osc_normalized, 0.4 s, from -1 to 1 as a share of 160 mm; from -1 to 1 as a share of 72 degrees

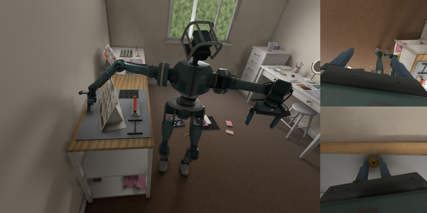R 123 -824 43, 15 -30 -94, -89 -46 1, 29. L 478 327 400, 0 0 -100, 0 -100 0, 110. Base. Camera 1142 -125 906, -81 -7 -59, -13 99 7

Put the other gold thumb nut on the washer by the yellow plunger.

[0.221, 0.130, 0.422, 0.013, 0.041, 0.104, 0.62, 0.000, 0.000, 0.000, 0.000, 0.000, 0.000, -1.00, 0.000, 0.000, 0.000]
